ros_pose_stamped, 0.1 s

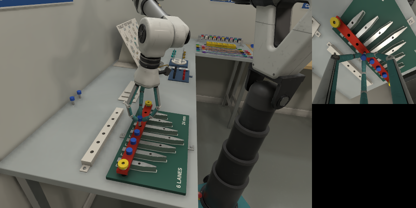R 408 -117 84, 9 -9 -99, 18 98 -7, 16, tips 0 -15 199, 11 6 199, -13 7 199. Base. Camera 539 383 473, -30 -79 -54, -95 31 7
pose: {position: {x: 0.4080, y: -0.1166, z: 0.0842}, orientation: {x: 0.087, y: 0.994, z: -0.040, w: 0.049}}
gripper: {position: 0.0159}
thumb: {thumb_x: 0.0000, thumb_y: -0.0148, thumb_z: 0.1990}
index: {index_x: 0.0114, index_y: 0.0064, index_z: 0.1988}
middle: {middle_x: -0.0134, middle_y: 0.0071, middle_z: 0.1987}
base: {forward: 0.0000, left: 0.0000, turn_left: 0.000}

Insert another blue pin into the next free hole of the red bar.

pose: {position: {x: 0.4068, y: -0.1183, z: 0.0781}, orientation: {x: 0.086, y: 0.995, z: -0.028, w: 0.043}}
gripper: {position: 0.0011}
thumb: {thumb_x: 0.0000, thumb_y: -0.0103, thumb_z: 0.1977}
index: {index_x: 0.0073, index_y: 0.0033, index_z: 0.1968}
middle: {middle_x: -0.0084, middle_y: 0.0041, middle_z: 0.1967}
base: {forward: -0.0001, left: 0.0001, turn_left: 0.000}
